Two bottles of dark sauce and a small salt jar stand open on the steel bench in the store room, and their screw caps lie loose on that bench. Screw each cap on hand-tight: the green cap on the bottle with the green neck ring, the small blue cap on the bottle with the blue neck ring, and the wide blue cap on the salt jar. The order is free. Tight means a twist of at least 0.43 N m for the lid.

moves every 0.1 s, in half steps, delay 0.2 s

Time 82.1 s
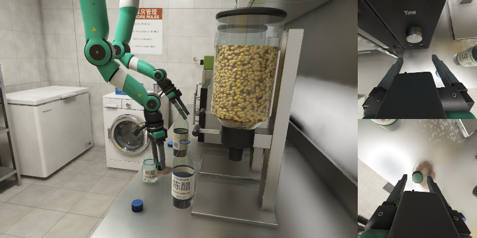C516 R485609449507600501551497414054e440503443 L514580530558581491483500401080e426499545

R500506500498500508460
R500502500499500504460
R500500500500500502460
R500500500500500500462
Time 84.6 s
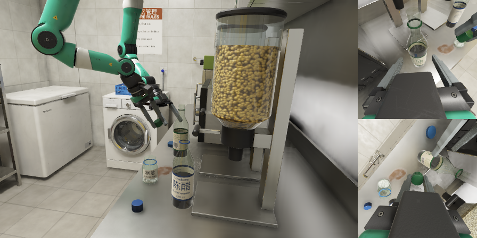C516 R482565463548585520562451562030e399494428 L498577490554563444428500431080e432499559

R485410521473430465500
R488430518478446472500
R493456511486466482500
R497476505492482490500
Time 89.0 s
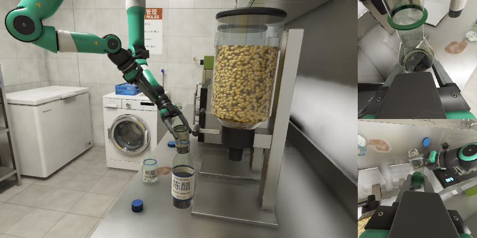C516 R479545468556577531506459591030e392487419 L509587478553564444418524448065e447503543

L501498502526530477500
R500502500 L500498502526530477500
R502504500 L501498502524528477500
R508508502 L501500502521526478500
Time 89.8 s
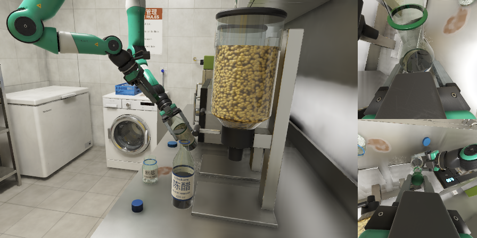C516 R480547468556577531506459591030e392488421 L510587478553565446418557488065e447503543

R503508503
R502504500 L502498500500502500500
hold
hold
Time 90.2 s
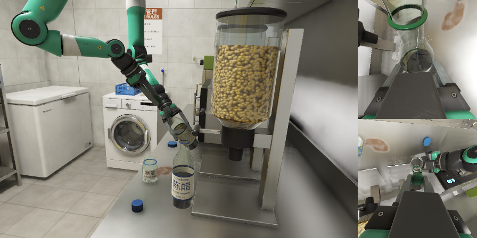C516 R481549469556577531506459591030e394489421 L509587478553566446420560495065e447503543

hold
hold
hold
hold
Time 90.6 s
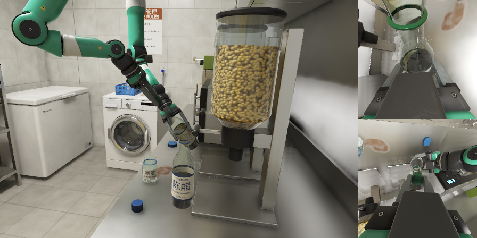C516 R481549469556577531506459591030e394489422 L510587478552566446420560495065e447503543

R502504500
R506508501
R514514503
R517520506
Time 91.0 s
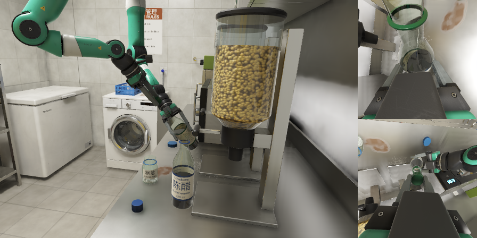C516 R482550469556577531506459591030e395490422 L510587478552566446420560495065e447503543

R521524507
R521526507
R519524508
R517522508
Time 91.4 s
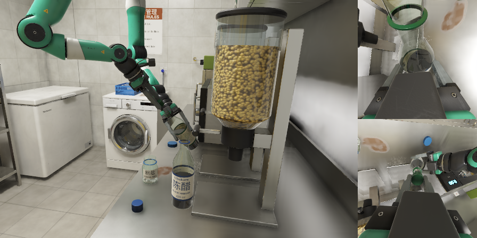C516 R485553470556577531506459591030e398492425 L510587478552566446420560495065e447503543

R513518507
R511514505
hold
R504506501
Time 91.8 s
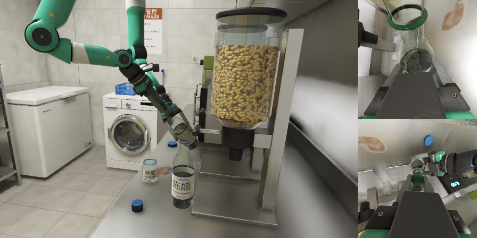C516 R488557472556577531506459591030e401494426 L510587478552566446420560496065e447503543

hold
hold
hold
hold
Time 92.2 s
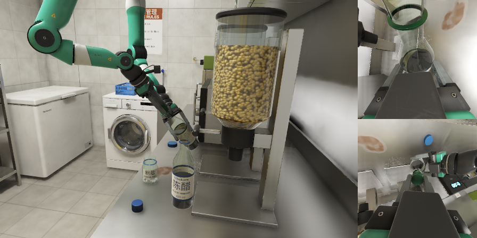C516 R488558472556577531506459591030e401494427 L510587478552566446420560496065e447503543

R502504500 L495498497
R505508503
R507512504
R507510504
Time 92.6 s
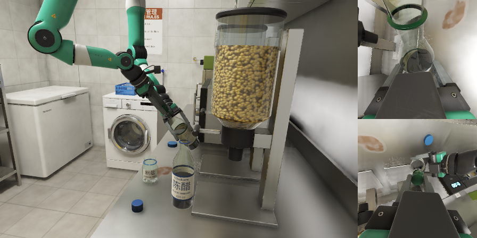C516 R489558472556577531506459591030e401495427 L510587479553566446420560496065e447503543

R505508503
R504504501502504500500
R504504499509514504500
R506502501521528509500
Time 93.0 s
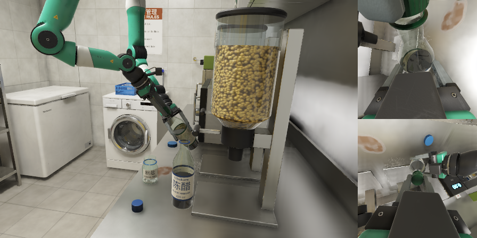C516 R489560473556577531506459591030e403495427 L509587478552566445420559495065e447503543

R508504502539552519500
R506502501553574529500
R506504501566592536500
R504504501571600539500
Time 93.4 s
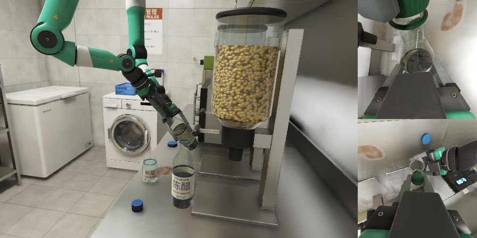C516 R489560473556577531530447579030e403495428 L509588478552566445420559496065e448503543

R503504503573602539500
R505502503573602539500
R503502503575602540500
R505502503575602540500
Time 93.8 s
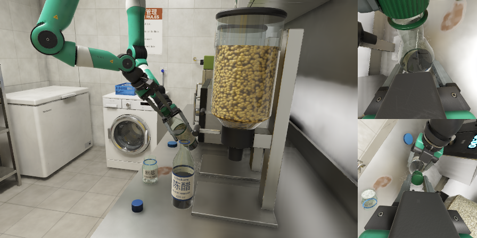C516 R489560473556577530576438518030e403495427 L509587478552566445420559496065e447503543

R507502504575602538500
R505502503575602540500
R503502503575602540500
R503502503575602540500
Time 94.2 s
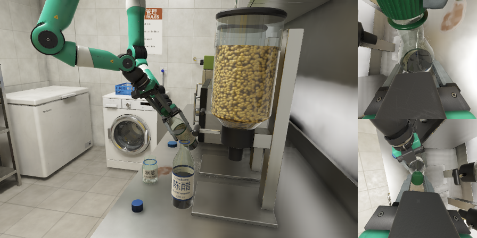C516 R489561473556577530575468442030e403495427 L509587478552566445420560496065e447503543

R503502503575602538500
R503502503575602540500
R503500503575602540500
R504500501575602540500
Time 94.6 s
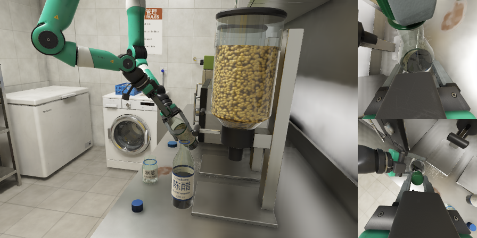C516 R489561473556577531533514407030e403495427 L509587478552566445420560496065e447503543

R504500501575602540500
R506500501573602539500
R504500501573602539500
R504500501570598537500
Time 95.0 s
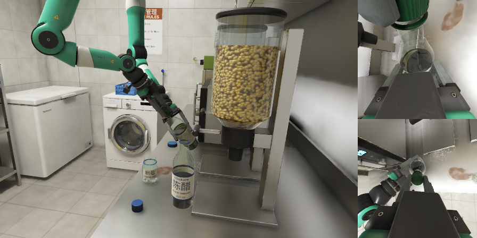C516 R490561473555577531465555424030e403496427 L509587478552566445420560496065e447503543

R506502501564590533500
R506502501557578528500
R508500502546562523500
R508500502537550517500
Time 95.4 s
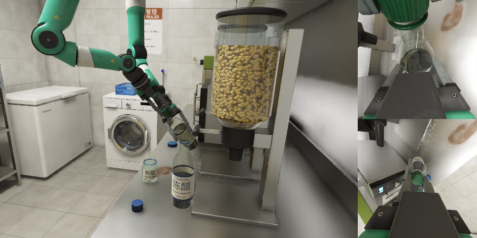C516 R489561473555578530419559496030e403495427 L509587478551566445419559496065e448503543

R509500504528536511500
R509500504521526507500
R509500504514516503500
hold
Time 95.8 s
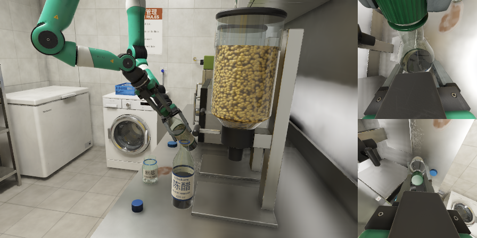C516 R489561472555578530417548527031e403495427 L508588477550567445419558497065e448503543

hold
hold
R509500504504504499515
hold
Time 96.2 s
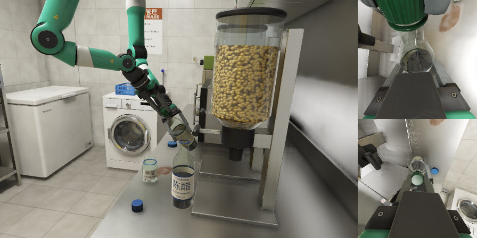C516 R489561472555578530417546533030e403495427 L508588477550567445419558497065e448503543

R505502503
hold
R497496497
R493490496
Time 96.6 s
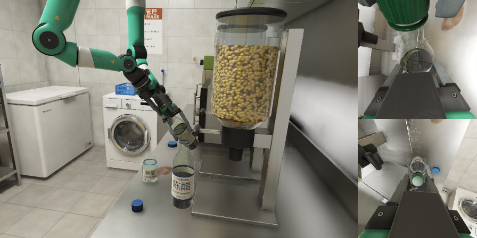C516 R490561473556577531418546535045e404496427 L509587478552566445420560495065e447503543

R486480491
R478470487 L502498500498498501500
R475464486499498498500 L502498500495492505500
R478464489497494497500 L501498502490488508500
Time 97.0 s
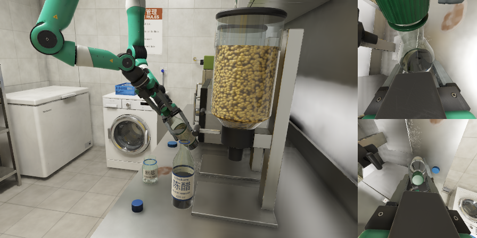C516 R489559472556577531418545535045e402495427 L509587478552566445420560495065e447503543

R491470496490484491500 L501498502485482513500
R505478505479470483500 L500500502479476518500
R519482515467454472500 L500500500476472523500
R530482521458438461500 L500500500476470525500
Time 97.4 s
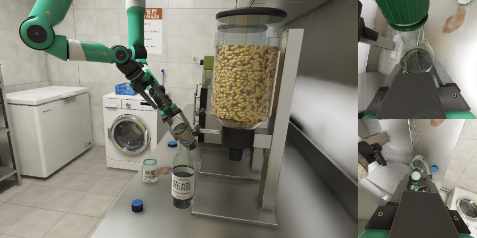C516 R485552470557576531418550528045e397492424 L510587478552565445417553484065e447503543

R535482527451428456535 L500498500474468525500
R536480529446426451500 L500498500474468525500
R538478529442426450500 L500498500474468525500
R536476531440426447500 L500498500474470525500
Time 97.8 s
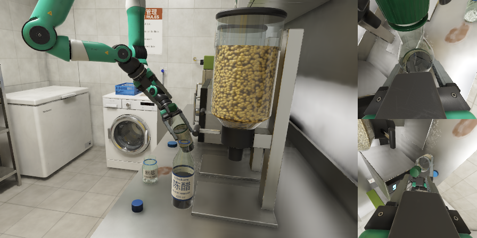C516 R490549474561572534427568488045e399493424 L509587478553565445415537463065e447503543

R534476530442430450500 L500500500476470523500
R529478527445438452500 L498502500477472521500
R524482522454450459500 L500506500481478518500
R517486516466464470500 L500510500486484515500
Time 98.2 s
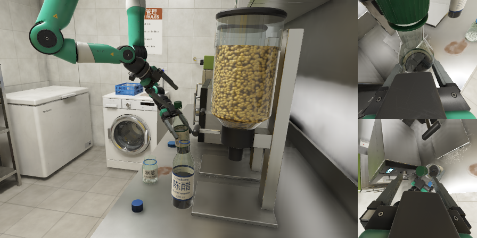C516 R497545480567563539476568431080e404496426 L509587478553563444421513440065e448503543

R512490511480478481500 L500510500491490510500
R507494506490490490500 L500510500
L500508500
L500506502498500501500
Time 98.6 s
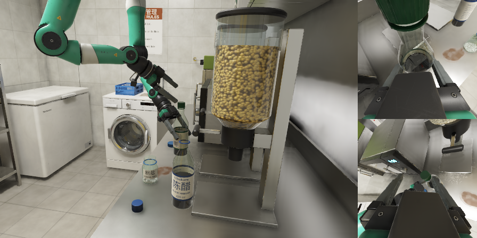C516 R500542483569559542504555416080e406496426 L509589478554563444427501431065e449503541

hold
L501500502
hold
hold
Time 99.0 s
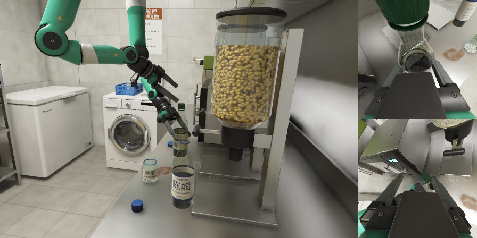C516 R500542483570558542505554416080e406496426 L509590478554563444428500431065e450503541

hold
L502500500500502500515
hold
hold
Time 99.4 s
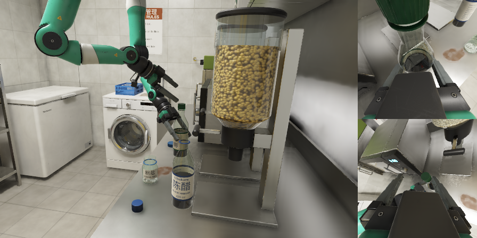C516 R500542483570558542505554416080e406496426 L509590478554563444428500431065e450503541

hold
hold
L494496507
L487490513
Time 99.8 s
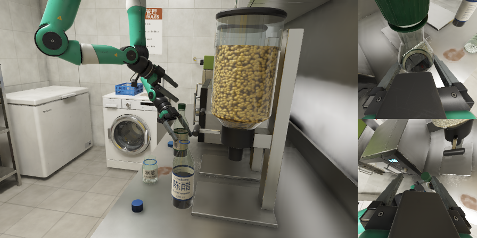C516 R500542483570558542505554416080e406496426 L509590478554563444428500431080e450503540

L476480525
L465470535
L452456540498502500500
L442444540497506497500
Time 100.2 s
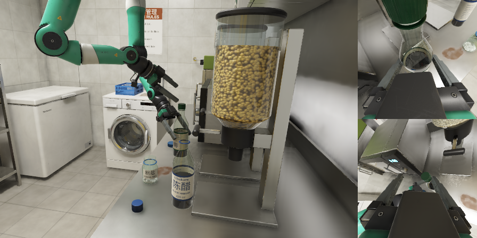C516 R500542483570558542505554416080e406496426 L506587481553563444427500431080e444503547

R500500500 L424440526497516497500
L409440510495526497474
L399450491495536497500
L398462480493542496500
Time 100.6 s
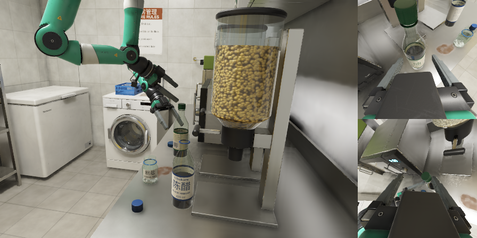C516 R500542483569558542505554416080e406496426 L495578487550562440423500436080e433498561

L413478476495538497500
L433488478496532499500
L459496482498520500500
hold
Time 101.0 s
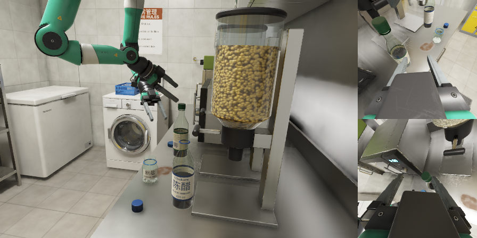C516 R500542483570558542505554416080e406496426 L478571485537560428411500455054e434495571

L493500496
hold
hold
hold
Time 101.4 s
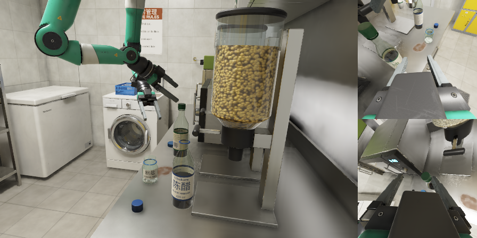C516 R500542483570558542505554416080e406496426 L475571483532559426408500460054e436495572

B500496500
B502488500
B504478500
B506469500
B507460500
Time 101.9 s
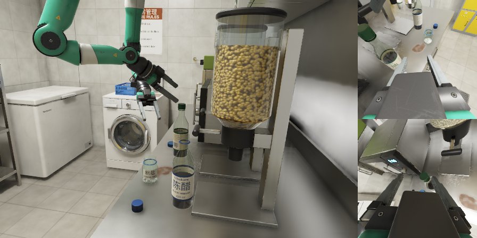C516 R500542479570558542505554416080e406496421 L474571479532559426408500461054e436495567

B508452501
B509445501
B511439501
B512435500
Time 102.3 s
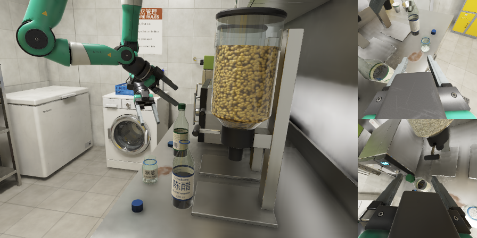C516 R500542462570558542505554416080e406496407 L474571462532559426408500460054e436495554

B512433500
B512432500
B512432501
B511434501
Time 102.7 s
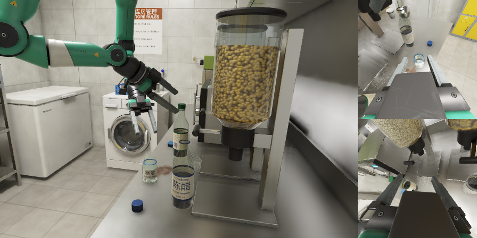C516 R501542433570558542505554416080e406496380 L475571433532559426408500460054e436495526

B511437501
B510441500
B509447500
B508455500
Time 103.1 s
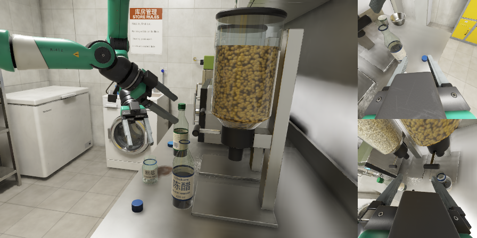C516 R501542402569558542505554416080e406496344 L475571402532559426408500460054e436495491

B507463501
B505471500
B503481500
B502491500
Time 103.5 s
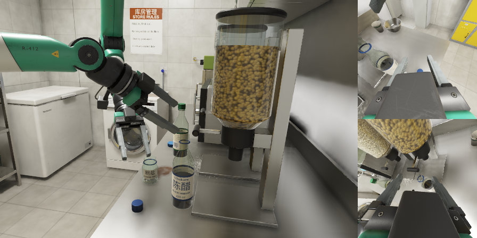C516 R501542385569558542505554416080e407496327 L475571385532559426408500460054e436495473

hold
hold
hold
hold
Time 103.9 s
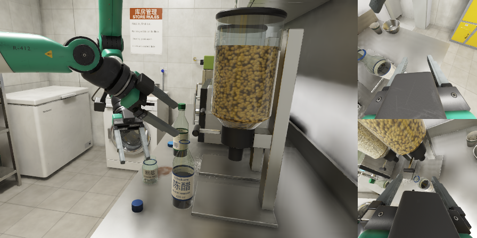C516 R501542383569558542505554416080e407496325 L475571382532559426408500460054e436495471

L499516504505500503500
L498534510511500505500
L496564518521498509500
L494584525528498513500
L493590529533498516500
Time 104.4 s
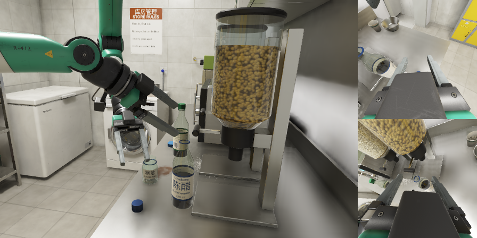C516 R501542383569558542505554416080e407496325 L475573383531562428408500460054e436496470

L491582531532498514500
L492560525524498510500
L494536517515498506500
L498516508507498504500
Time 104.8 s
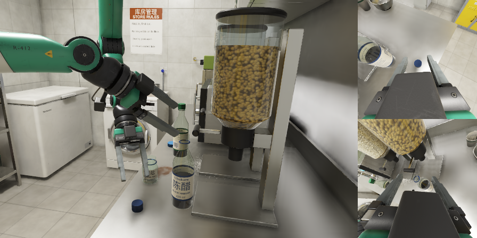C516 R501542383569559542505554416080e407496325 L474589388526576441409500459054e439499464

hold
hold
hold
hold
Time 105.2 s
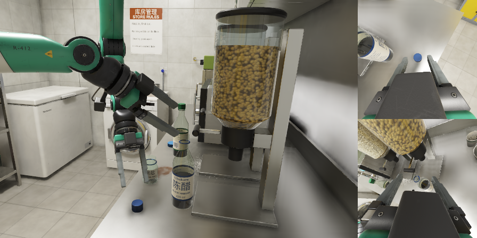C516 R501542383569558542505554416080e407496325 L473594390525581447409500458054e440499462

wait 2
L500508498505500503500
L501520496513500505500
L504534491522500511500
L507544489531500515500
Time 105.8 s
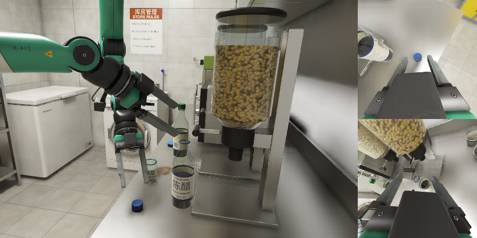C516 R501542383569558542505554416080e407496325 L473595390524583449409500458054e441500460

L507548487541500520500
L507544489548500521500
L504536491548500521500
L504530493545500521500
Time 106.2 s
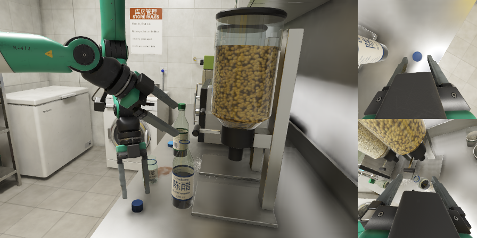C516 R501542383569558542505554416080e407496325 L474604388514594470409500458054e447503446

L503526497537500517500
L502522499530500513500
L500518500521500509500
L500512500513500507500
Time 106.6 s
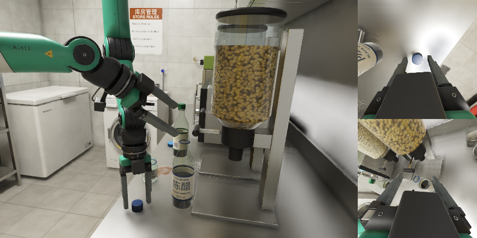C516 R501542383569558542505554416080e407496325 L475609387503600494409500458054e456502427

hold
L500502500504500501460
L500500500502500500460
L500500500500500500460
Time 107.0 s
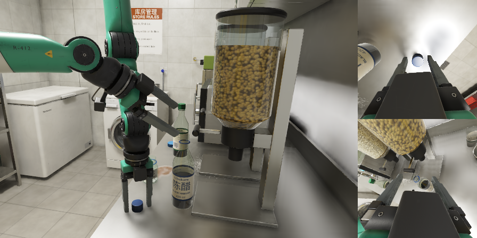C516 R501542383569558542505554416080e407496325 L475611387500600500409500458054e460500420

L500500500500500500460
L500500502500500500462
hold
L500500500
